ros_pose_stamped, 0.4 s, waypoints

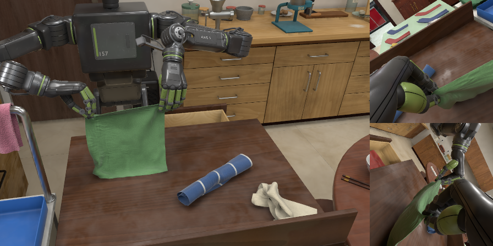R 505 -93 982, 22 43 -87, -30 88 36, 0, tips 13 42 124, 22 50 125, 3 50 126, -13 47 121, -27 49 109. L 505 129 982, 9 -20 -98, -100 1 -9, 0, tips 14 -38 125, 22 -50 125, 4 -48 126, -13 -47 122, -28 -49 109. Base. Camera 1383 11 1496, -82 17 -54, 20 98 1
right_pose: {position: {x: 0.5048, y: -0.0933, z: 0.9824}, orientation: {x: -0.123, y: 0.960, z: 0.208, w: 0.140}}
right_gripper: {position: 0.0000}
right_thumb: {thumb_x: 0.0127, thumb_y: 0.0416, thumb_z: 0.1244}
right_index: {index_x: 0.0223, index_y: 0.0497, index_z: 0.1254}
right_middle: {middle_x: 0.0033, middle_y: 0.0496, middle_z: 0.1256}
right_ring: {ring_x: -0.0127, ring_y: 0.0469, ring_z: 0.1215}
right_little: {little_x: -0.0273, little_y: 0.0488, little_z: 0.1093}
left_pose: {position: {x: 0.5054, y: 0.1289, z: 0.9824}, orientation: {x: 0.696, y: -0.709, z: 0.103, w: 0.039}}
left_gripper: {position: 0.0000}
left_thumb: {thumb_x: 0.0145, thumb_y: -0.0376, thumb_z: 0.1253}
left_index: {index_x: 0.0220, index_y: -0.0495, index_z: 0.1255}
left_middle: {middle_x: 0.0040, middle_y: -0.0478, middle_z: 0.1262}
left_ring: {ring_x: -0.0128, ring_y: -0.0474, ring_z: 0.1218}
left_little: {little_x: -0.0276, little_y: -0.0492, little_z: 0.1093}
base: {forward: 0.0000, left: 0.0000, turn_left: 0.000}

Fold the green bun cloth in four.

right_pose: {position: {x: 0.4768, y: -0.0934, z: 0.9678}, orientation: {x: -0.124, y: 0.960, z: 0.208, w: 0.139}}
right_gripper: {position: 0.0004}
right_thumb: {thumb_x: 0.0156, thumb_y: 0.0544, thumb_z: 0.1208}
right_index: {index_x: 0.0206, index_y: 0.0417, index_z: 0.1221}
right_middle: {middle_x: 0.0039, middle_y: 0.0458, middle_z: 0.1239}
right_ring: {ring_x: -0.0127, ring_y: 0.0477, ring_z: 0.1214}
right_little: {little_x: -0.0276, little_y: 0.0496, little_z: 0.1092}
left_pose: {position: {x: 0.4782, y: 0.1288, z: 0.9675}, orientation: {x: 0.696, y: -0.710, z: 0.102, w: 0.040}}
left_thumb: {thumb_x: 0.0159, thumb_y: -0.0517, thumb_z: 0.1208}
left_index: {index_x: 0.0205, index_y: -0.0410, index_z: 0.1225}
left_middle: {middle_x: 0.0045, middle_y: -0.0441, middle_z: 0.1242}
left_little: {little_x: -0.0275, little_y: -0.0498, little_z: 0.1093}
base: {forward: -0.0002, left: 0.0000, turn_left: 0.000}
